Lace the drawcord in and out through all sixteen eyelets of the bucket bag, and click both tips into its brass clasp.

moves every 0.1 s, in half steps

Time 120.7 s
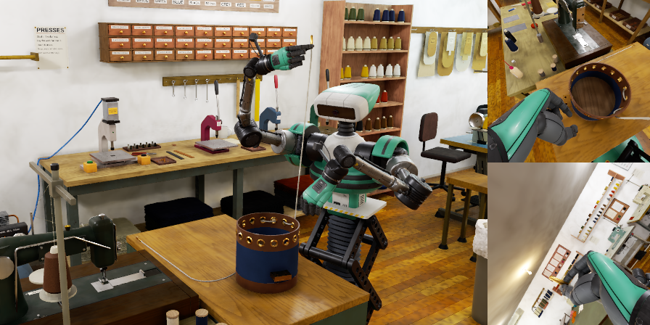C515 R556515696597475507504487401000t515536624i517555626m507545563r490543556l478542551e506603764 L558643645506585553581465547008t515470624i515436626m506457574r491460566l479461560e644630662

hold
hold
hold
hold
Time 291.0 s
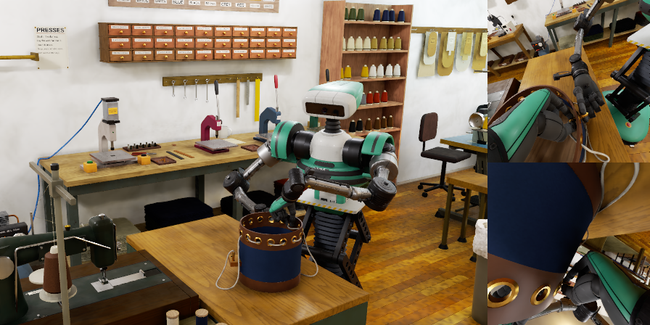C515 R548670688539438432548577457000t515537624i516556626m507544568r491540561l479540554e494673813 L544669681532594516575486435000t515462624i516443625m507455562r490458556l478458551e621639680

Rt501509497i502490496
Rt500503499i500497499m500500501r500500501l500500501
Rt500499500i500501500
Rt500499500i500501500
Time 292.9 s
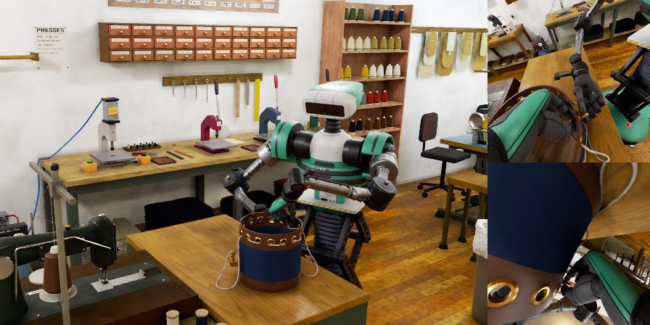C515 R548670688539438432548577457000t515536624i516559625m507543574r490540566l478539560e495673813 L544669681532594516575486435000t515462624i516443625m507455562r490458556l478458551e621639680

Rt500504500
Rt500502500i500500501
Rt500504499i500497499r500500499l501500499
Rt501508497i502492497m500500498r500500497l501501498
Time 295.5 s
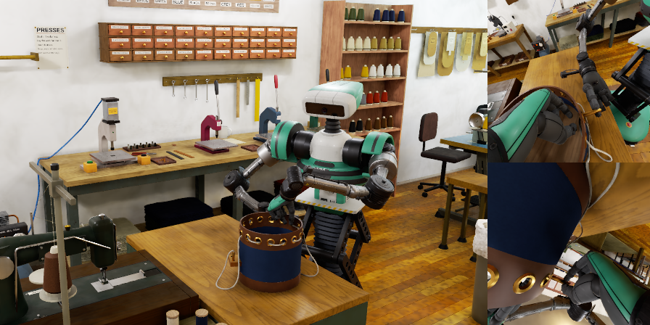C515 R552669693539438432548577457000t515538624i517557625m507545562r490543556l478541551e494673817 L542666679532593516575486435004t515466624i515439625m507455565r490459559l478459553e618637681

R514496518 L495486496500498500500t501501500i500499500m500501507r500500503l501501505
R515496514 L494486498m500499504r500500502l500500503
R511498508 Lr500500502l500500503
Lm499500502r500500502
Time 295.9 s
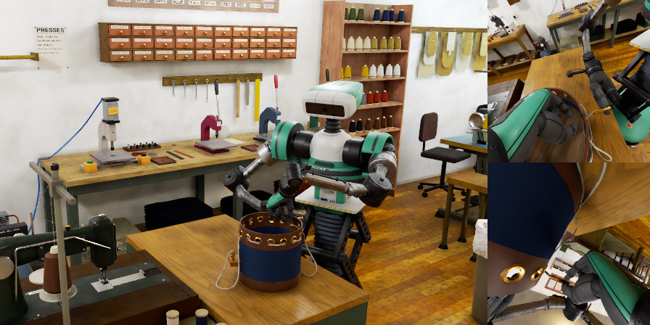C515 R555668696539438432548577457000t515538624i517557625m507545562r490543556l478541551e495673819 L541664679531593516575486436006t515467624i516439625m507455571r490460562l478460558e616636681

Rt502511497l500501500 Lr500500502
Lr500500502l501500501
Lm500500502r500500502
hold
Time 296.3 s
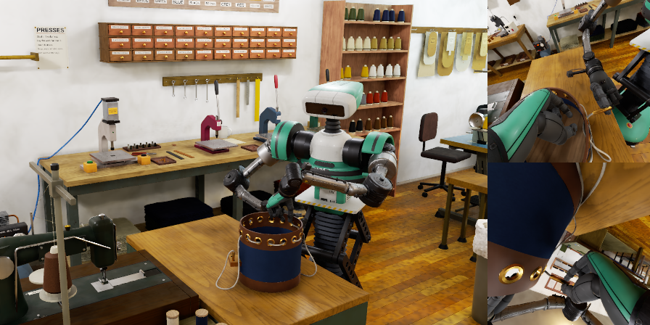C515 R555669696539438432548577457000t516538624i517557625m507545562r490543556l478542551e495673819 L541664679532593516575486436005t515467624i516439625m506456572r490460565l478461559e616636681

Lr500500501
Lm500501501
hold
hold
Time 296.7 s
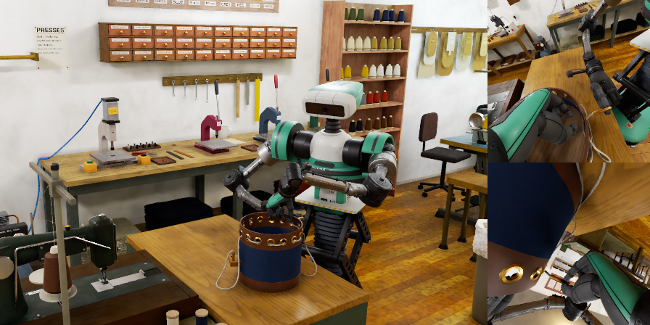C515 R555669696539438432548577457000t516538624i517557625m507545562r490543556l478542551e495673819 L541664679532593516575486436005t515467624i516438625m506456574r490460566l479461559e616636681

hold
R513492512 Lt500503500i500498500
R526484525
R539478535
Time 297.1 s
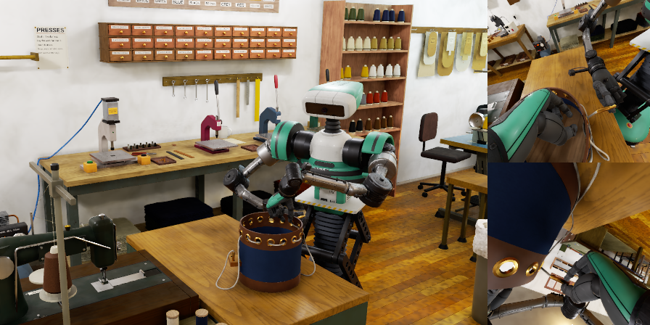C515 R558667699539438432548577457000t516538624i517557625m507545562r490543556l478542551e494672820 L541664679532593516575486436007t515469624i516438625m506457575r490460566l479461559e616636681

R544474538 L502498501500502500500
R539472535499496504500 L503496502499504502500
R528474526497490510500 L505492504498508503500
R510474507491480521500 L510482507492522507500
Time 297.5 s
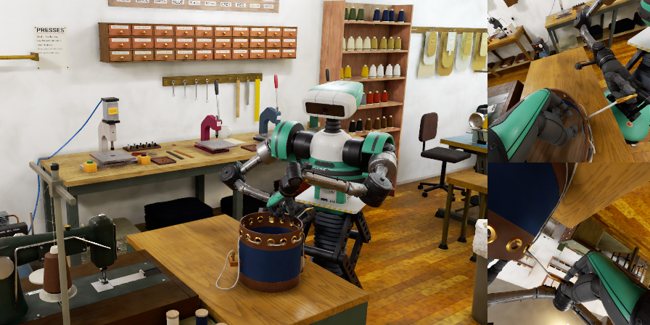C515 R566662706543439433546578458000t516538624i517557625m507545562r490543556l478542551e489666820 L541663679531594515573486434008t515470624i516437625m506457575r490460566l479461559e617636681

R490472490489470532500 L514470511489534512500
R475472483487464538500 L514462515486542512500
R472472484484462541500 L514460518486544512500e505468494
R472470487484462541500 L514458521486546512500e507452490
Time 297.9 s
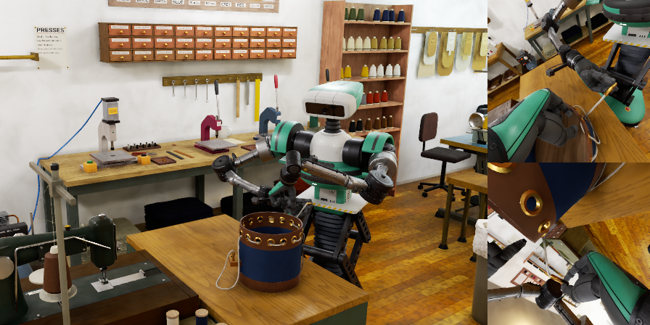C515 R563656704571448453535585460000t516538624i517557625m507545562r490543556l478542551e481654812 L544656681524597497553485417008t515470624i516437625m506457575r490460566l479461559e617632680

R474468488484462541500 L515456519486546512500e512446491
R475468486484460538500 L515458519486546509500e506444495
R474470485482460537500 L514460518487546508500e511444498
R472472484482460537500 L514460518487546508500e510442500
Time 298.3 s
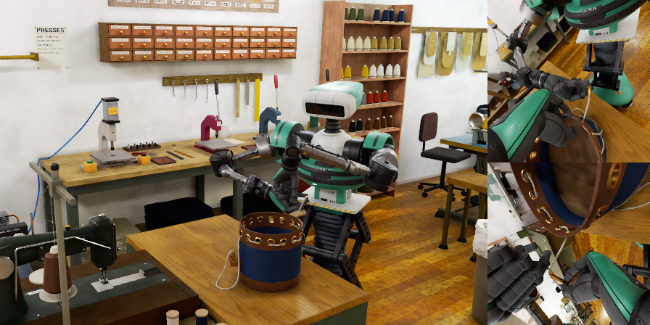C515 R559651703591465478523588458000t516538624i517557625m507545562r490543556l478542551e478647803 L546648684514597482527479406008t515470624i516437625m506457575r490460566l479461559e620620679

R473474482482460537500 L514462518487546508500e509446502
R473478479483458535500 L513466520488546506500e509452504
R474482475482458534500 L511470518486546505500e502452507
R475484473483456532500t503511496i501489496 L511476518485546504500e508450509
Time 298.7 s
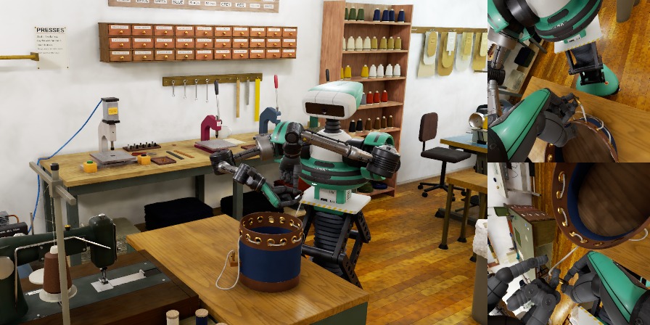C515 R553647700599490510513587452000t516538624i517557625m507545562r490543556l478542551e479641788 L548640688500595470496470405008t515470624i516437625m506457575r490460566l479461559e622609680

R476490472483456532500 L510486520485546504500e507460508
R475494471483456530500 L508492519485546504500e508460509
R475500471484454528500 L508500516484548501500e507470508
R474506475485454524500 L510510513484548501500e505484504
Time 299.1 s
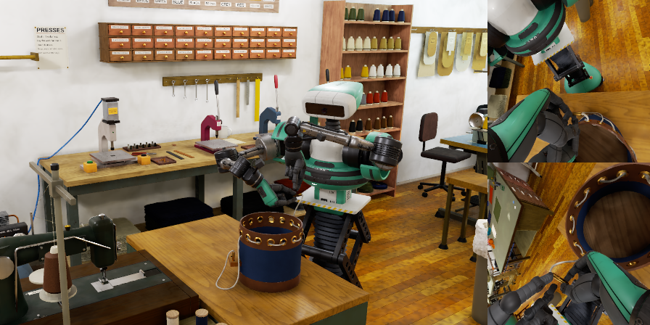C515 R547647695590515541511583445000t517538624i516557625m507545562r490543556l478542551e486634770 L549638691486591461465459416008t515470624i516437625m506457575r490460566l479461559e623600681

R476514479485456519500 L510522510486546499500e509488502
R482512487489468514500t500511496 L506524502490534500500e509488502
R490506493494482508500 L498524496493520500500e506490502
R496506499498492503500 L494528491
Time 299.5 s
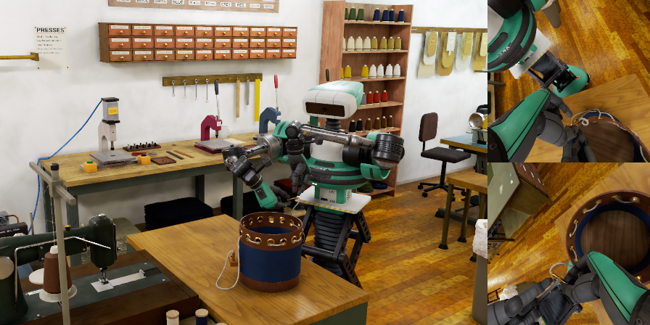C515 R542649692573530562517580442000t517538624i516557625m507545562r490543556l478542551e493629760 L550642692474587459443451434008t515470624i516437625m506457575r490460566l479461559e625598682

L490526490
L493516492500500500500
hold
hold
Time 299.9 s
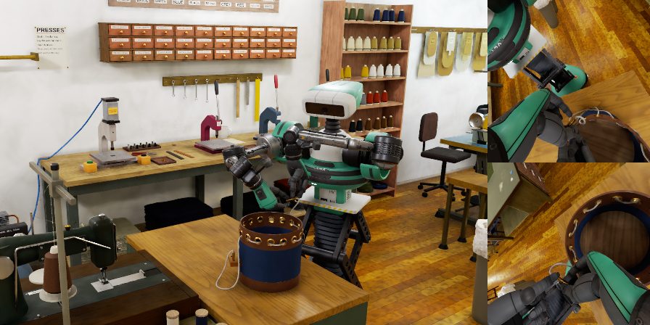C515 R541650692571531563517579442000t517538624i516557625m507545562r490543556l478542551e494629759 L549646691473587459441451435008t515470624i516437625m506457575r490460566l479461559e624600681

hold
hold
L502502497
L504504495
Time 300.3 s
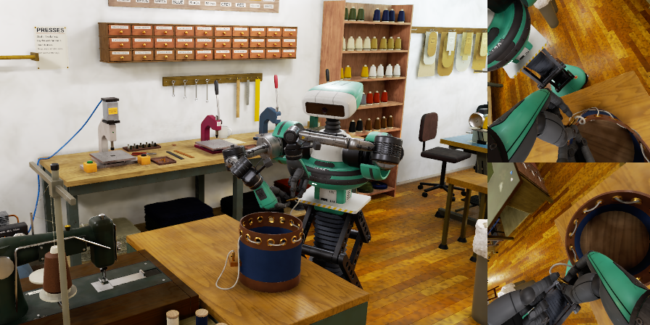C515 R541650692571531563517579442000t517538624i516557625m507545562r490543556l478542551e494629760 L549646691473587459442451435008t515470624i516437625m506457575r490460566l479461559e624600681

L502502497
hold
hold
Lt500498500i500502500
Lt500496500i500504500
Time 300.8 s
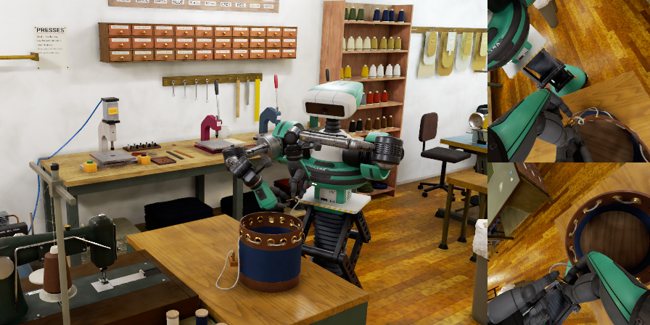C515 R541650692571531563517579442000t517538624i516557625m507545562r490543556l478542551e494629760 L549647690473587459442451435007t515469624i516438625m506457575r490460566l479461559e625600681

Li500505500
Li500505500
Rt500511496 Lt499497500i500505500
Li501505500
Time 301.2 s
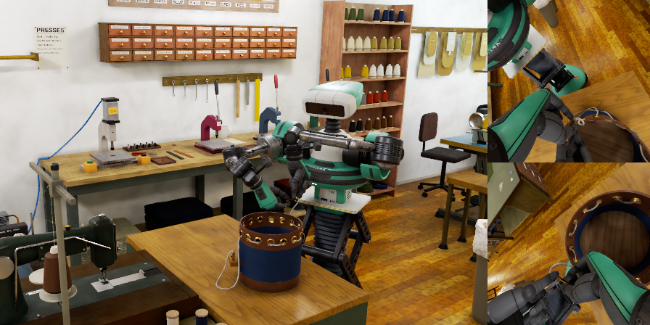C515 R541650692571531563517579442000t517538624i516557625m507545562r490543556l478542551e494629760 L549647690473587459442451435001t515466624i516443626m506457575r490460566l479461559e625600681

Lt500497501i501505500
Lt501500500i500502499
Lt501495499i501506498m500500499r500500499l500500499
Lt501491496i501509496m500500497r500500497l500500497
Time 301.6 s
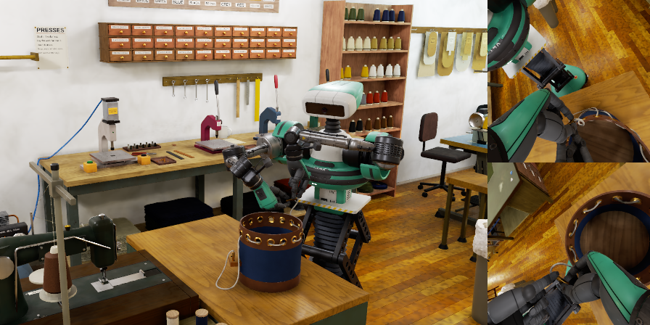C515 R541650692571531563517579442000t516538624i516557625m507545562r490543556l478542551e494629760 L549647690473587459442451435000t515465625i516445626m506457574r490460566l479461559e625600681

Lt501490497l501500497
Lt501490497i502510497m500500497r500500497
Lm500500497r500500497l501499498
Lm500500497l501499498
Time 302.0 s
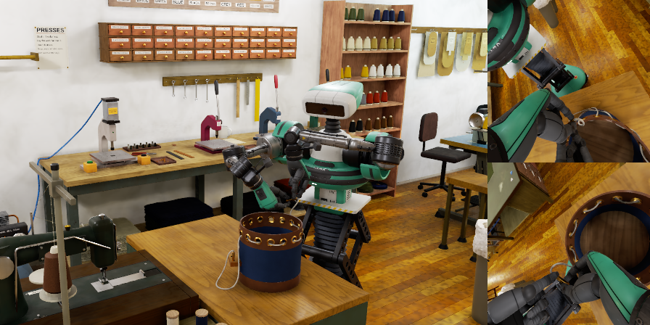C515 R541650692571531563517579442000t516538624i516557625m507545562r490543556l478542551e494629760 L549647690473587459442451435000t515464624i517445626m506457571r490460562l479461556e625600681

Lm500500497r500500497l500500498
Li501510496m500500497r500499497l500500498
Rt499511496
Lm500500497r500499497l500499498
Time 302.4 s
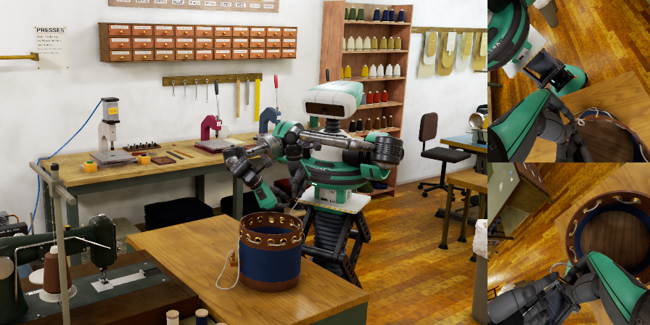C515 R541650692571531563517579442000t516538624i516557625m507545562r490543556l478542551e494629760 L549647690473587459442451435000t515464624i516446626m506457567r490459559l479460553e625600681

hold
Lm500500497r500499498l500499498
hold
Rt499508497i501491497
Rt500503499i501497499 Lm500499499r499499499l500499499
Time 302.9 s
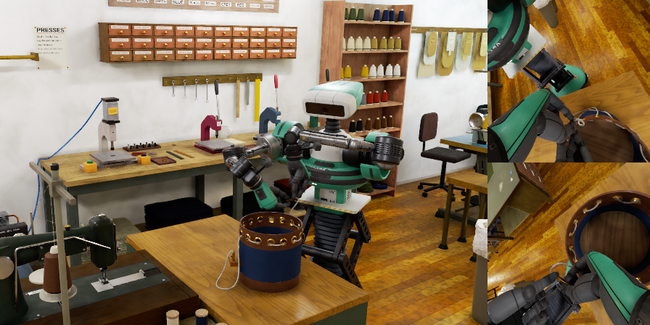C515 R541650692571531563517579442000t516538624i516557625m507545562r490543556l478542551e494629760 L549647690473587459442451435000t515464624i516446625m506456564r490458556l478459551e625600681

Rt500499500i500501500
Rt500499500
Rt500498500i500502500
Rt500498500i500502500
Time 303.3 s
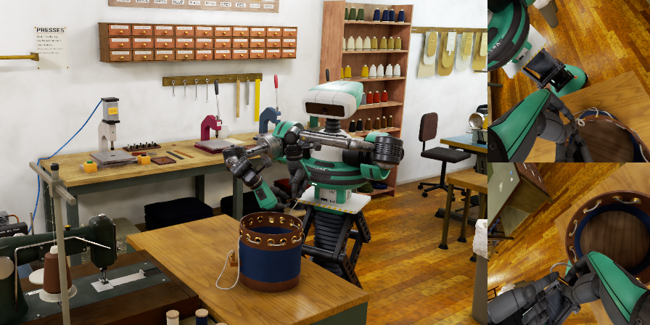C515 R541650692571531563517579442000t516537624i516559625m507545562r490543556l478542551e494629760 L549647690473587459442451435000t515464624i516446625m506455563r489457556l478458551e625600681

Rt500496500i499504500 Lt501491497i501508497
Lt501494499i501505499r500500501l501501501
Rt500496500m500499504r500499504l501498502 Lt501495499i500504499m500500502r500500502l501501502
Rl500499502 Lt501496499i501504499m500500503r500501503l501501503
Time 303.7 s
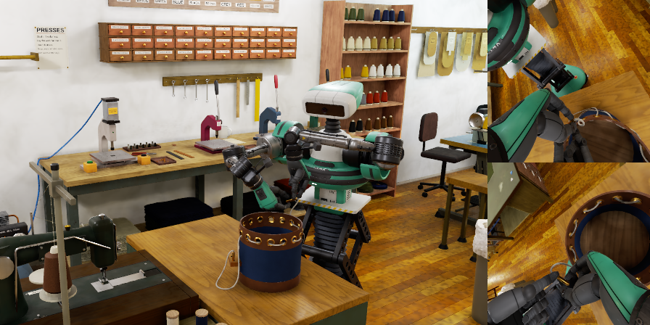C515 R541650692571531563517579442007t516532624i515563625m507545563r490543556l478542551e494629760 L549647690473587459442451435000t515464624i516445626m506455564r490458556l478459551e625600681

Rt499498500m499499508r500498507l500499504 Li501505498r500501503
Rm499500505l500499503 Lm500501502
R498498499r500500504l501497504
R489494492m500500502r500500502l501498503
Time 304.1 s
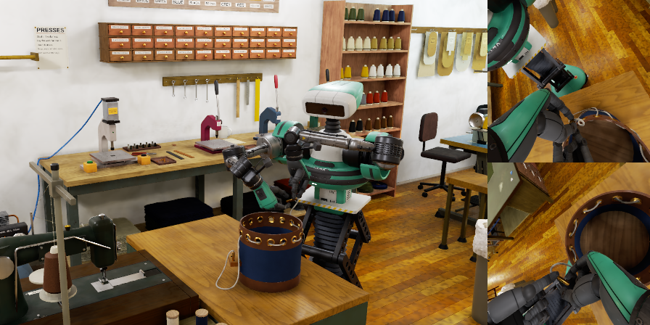C515 R541649692571531563517579442008t515531624i515563625m506544570r490541563l478540556e494629759 L549647690473587459442451435000t515465624i516445626m506456567r490459559l478459554e625600681

R482490484499500502500m500500502r500500502l501499504 L500496500502500501500
R476490485498500503500m500500502l501500502 L500490500505502504500
R476492489496500505500m500500502r500500502 L500482500510502510500
R472492497492502507500m500500502l500501501 L499464504523506520500
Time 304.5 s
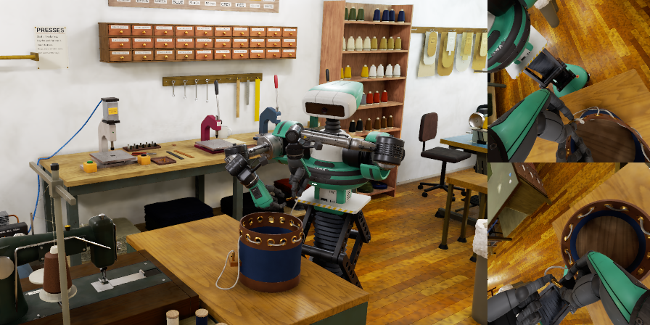C515 R536648689571533562516579440008t515531624i515563625m506544572r490541565l479538559e496627757 L549645690470587462443451434000t515465624i516445626m506456567r490459559l478459554e626600681

R468492503487502510500m500500502 L499448504533510530500
R462490507485502514500m500500502 L498436503538512536500
R461490505484502515500 L495432504539514537500t501494498l501501501e542518491
R461490505482504514500 L495432504539514537500t501495498e538518493
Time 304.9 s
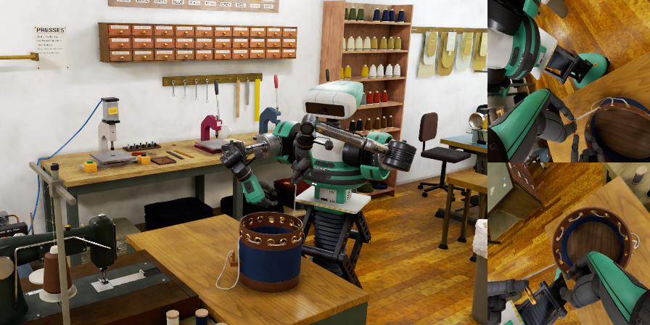C515 R529646689568546557508573432008t515531624i515563625m506543574r490541566l478539560e491624761 L548632692446584488448456426000t515465624i516445626m506456567r490459559l478459554e635604678

R460490507483504512500 L495432504539514537500t501494498e529518495
R458490509483504512500 L496432502539514537500t501493498i501507498l500500499
R460490507484502515500e479484531 L495432504538516539500m500499499r500499499l500499499
R461490508484504515500e477480533 L495436504538516539500t500492497i501509497m500499498r500499498l500499498
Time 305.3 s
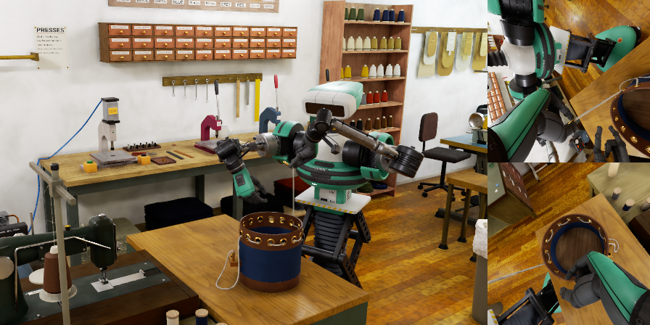C515 R521645690565557550500565424008t515531624i515563625m506543574r490541566l478539560e486622768 L546619693428568513451463421000t516464624i516445626m506456567r490459560l479460554e641609677

R461490508485504514500e480488533 L495436504539516537500t501491497i502510496m500500497r500499498
R461490508483504512500 L495436504539514537500t501490497m500500497r500499498l500499498e489556494
R462490507482504514500 L494436505538514539500r500499498e474570495
R461492508484504515500 L494440505538516539500i501509497m500499499e461572498
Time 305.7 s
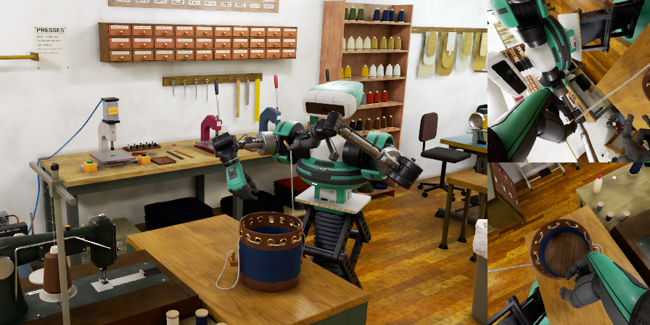C515 R511644691559571539490554416008t515531624i515563625m506543574r490541566l478539560e482620775 L544602695414534539452474416000t516464624i517446625m506456563r490457557l478458552e638619676

R461492508485504514500 L494440505538516539500e458568503
R461490508485504514500 L494442505538514539500e451566508
R464488508484504515500 L492440507538514539500e444566515
R464490508482504514500 L494440508540516540500e436564522
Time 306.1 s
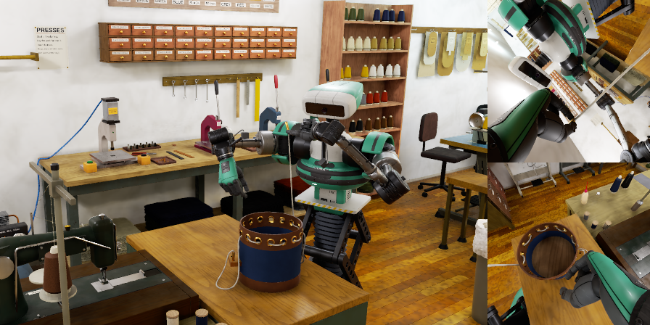C515 R503642692552581528483542411008t515531624i515563625m506543574r490541566l478539560e479619782 L543587696415496553449483416000t516463624i516445626m506455563r490457556l478458551e628633678

R466492509486504512500 L494438511537512538500e432556526
R478494506491504508500 L492410517521496526500e435522523
L493382525505478514500e441482515
L495366529500470507500
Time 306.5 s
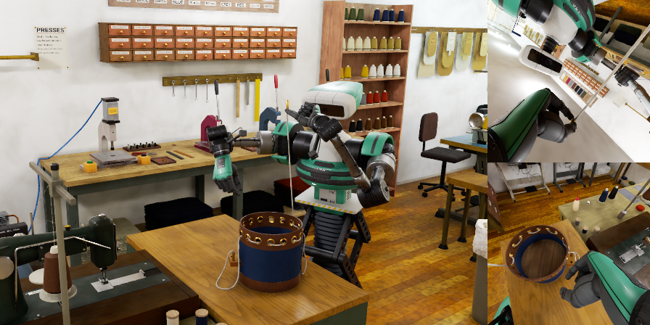C515 R498641693548586521478534409008t515531624i515563625m506543574r490541566l478539560e477619787 L541568699417471548453487412000t516463624i516445626m506455563r490457556l478458551e614637682

L497362530498468506500
L497362530498468506500
L494362531498466506500e504404498
L493364530498466506500e510394503
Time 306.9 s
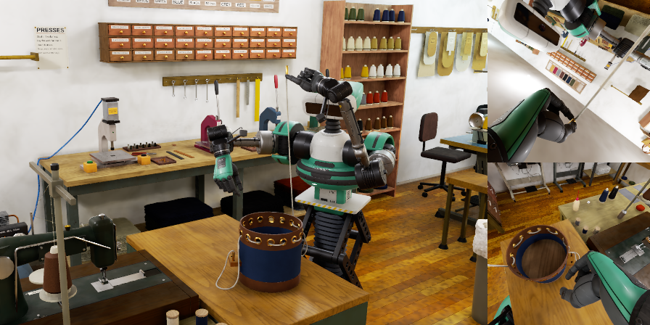C515 R498641693548586521478534409008t515531624i515563625m506543574r490541566l478539560e477619786 L540539704410468529475484404000t516463624i516445626m506455563r490457556l478458551e612619681

Re500498500 L493364530498466506500e510390513
L493370530498468506500e513390522
L494380528498470506500e518394529
L495408519499476504500
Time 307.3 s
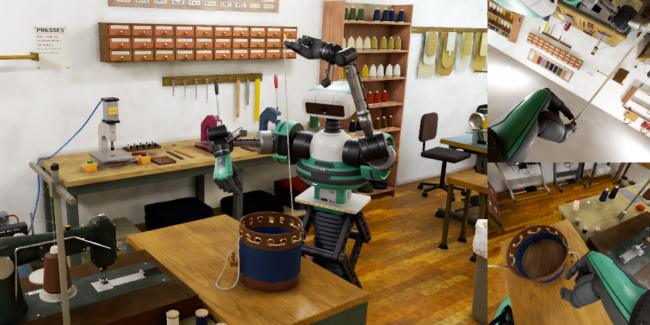C515 R498641693548586521478534409008t515531624i515563625m506543574r490541566l478539560e477619786 L538514709407465511495482402000t516463624i516445626m506455563r490457556l478458551e614596686

L498436513500482503500
L496468505
L498488499
hold
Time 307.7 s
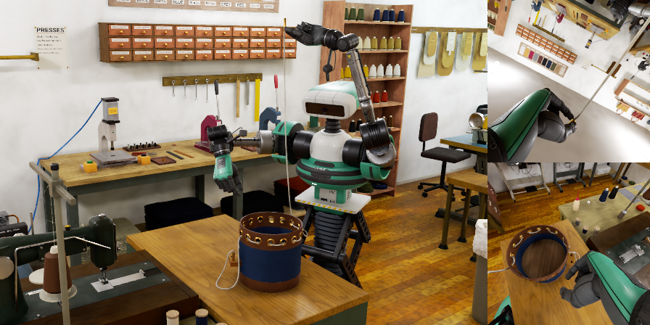C515 R498641693548585521478534409008t515531624i515563625m506543574r490541566l478539560e477619787 L538502711407464502505482402000t516463624i516445626m506455563r490457556l478458551e615588690

Lt500495498i501508497
Lt500497499i501505498m500501501r500500501l501501501
Lm500501503r500501502l501501502
Li500504499r500501503
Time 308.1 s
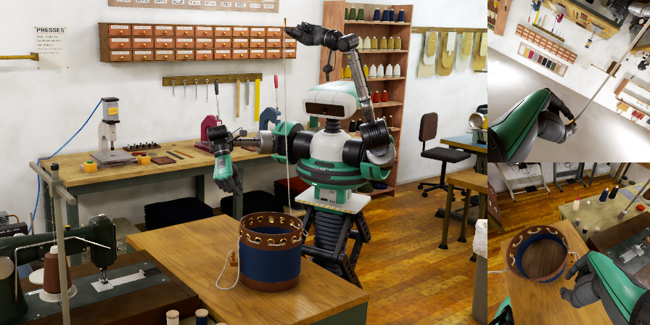C515 R498641693548585521478534409008t515531624i515563625m506543574r490541566l478539560e477619787 L538502711407464502505482402000t515465624i517445625m506456564r490457557l478459552e615588689

R499498502 Li500504499m500500503l500501502
hold
hold
hold
